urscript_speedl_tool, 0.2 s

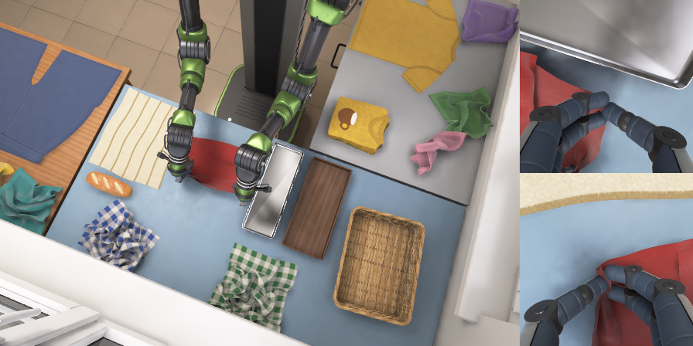R -274 1254 303, 0 100 0, 36 0 93, 0, tips 0 -7 142, 12 7 143, -12 6 144. L -45 1179 206, -6 100 2, -15 1 -99, 0, tips 0 5 142, 12 -6 144, -12 -5 144. Base. Camera 1268, 1 97 23, 100 -1 0

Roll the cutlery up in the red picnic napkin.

speedl(in_tool([0.004, 0.001, -0.019, 0.00, 0.00, 0.00]), a=5) # right
rq_move(255) # right
set_thumb([0.000, 0.000, 0.000]) # right
set_index([0.000, 0.000, 0.000]) # right
set_middle([0.000, 0.000, 0.000]) # right
speedl(in_tool([-0.001, -0.005, 0.003, 0.00, 0.00, 0.00]), a=5) # left
rq_move(255) # left
set_thumb([0.000, 0.000, 0.000]) # left
set_index([0.000, 0.000, 0.000]) # left
set_middle([0.000, 0.000, 0.000]) # left
set_base([0.000, 0.000, 0.00])
